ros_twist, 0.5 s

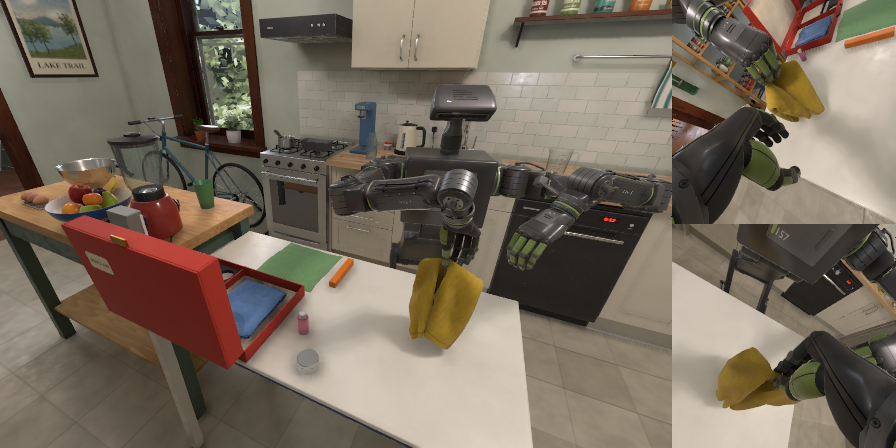R 431 -39 1057, 14 -3 -99, -88 45 -14, 0, tips 15 36 125, 22 51 126, 5 49 126, -13 47 122, -28 49 109. L 378 156 1052, 0 0 -100, -46 89 0, 46, tips 15 -16 124, 21 -77 125, 4 -78 125, -13 -78 122, -28 -80 109. Base. Camera 1088 -211 1469, -88 -14 -45, -17 99 1

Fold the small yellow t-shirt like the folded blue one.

right_twist: {linear: {x: 0.002, y: 0.000, z: 0.003}, angular: {x: 0.00, y: 0.00, z: 0.00}}
right_gripper: {position: 0.000}
right_thumb: {thumb_x: 0.000, thumb_y: 0.000, thumb_z: 0.000}
right_index: {index_x: 0.000, index_y: 0.000, index_z: 0.000}
right_middle: {middle_x: 0.000, middle_y: 0.000, middle_z: 0.000}
right_ring: {ring_x: 0.000, ring_y: 0.000, ring_z: 0.000}
right_little: {little_x: 0.000, little_y: 0.000, little_z: 0.000}
left_twist: {linear: {x: 0.000, y: 0.000, z: 0.000}, angular: {x: 0.00, y: 0.00, z: 0.00}}
left_gripper: {position: 0.046}
left_thumb: {thumb_x: 0.000, thumb_y: 0.000, thumb_z: 0.000}
left_index: {index_x: 0.000, index_y: 0.000, index_z: 0.000}
left_middle: {middle_x: 0.000, middle_y: 0.000, middle_z: 0.000}
left_ring: {ring_x: 0.000, ring_y: 0.000, ring_z: 0.000}
left_little: {little_x: 0.000, little_y: 0.000, little_z: 0.000}
cmd_vel: {linear: {x: 0.000, y: 0.000}, angular: {z: 0.000}}
